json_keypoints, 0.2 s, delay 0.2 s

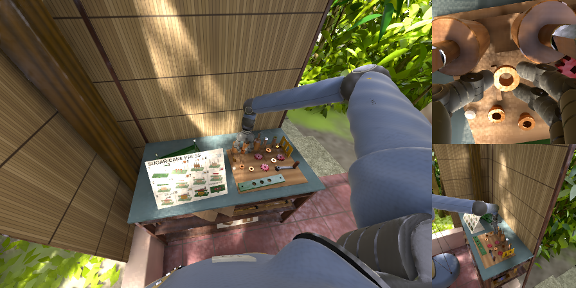R 768 -365 88, 0 -1 -100, -26 -97 1, 25, tips 0 -24 176, 15 24 178, -15 23 178. Base. Head -13 46. Camera 137 -26 869, 68 -15 -72, -22 -98 0
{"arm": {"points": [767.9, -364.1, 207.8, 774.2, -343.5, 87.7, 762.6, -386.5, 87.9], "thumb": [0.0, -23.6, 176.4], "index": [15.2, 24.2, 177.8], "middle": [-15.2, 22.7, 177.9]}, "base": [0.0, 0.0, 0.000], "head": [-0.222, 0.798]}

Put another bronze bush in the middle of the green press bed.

{"arm": {"points": [775.6, -319.5, 282.1, 780.7, -307.4, 162.0, 771.5, -335.2, 162.3], "thumb": [0.0, -12.6, 172.4], "index": [15.2, 16.2, 174.8], "middle": [-15.2, 14.7, 174.9]}, "base": [0.0, 0.1, 0.000], "head": [-0.219, 0.798]}
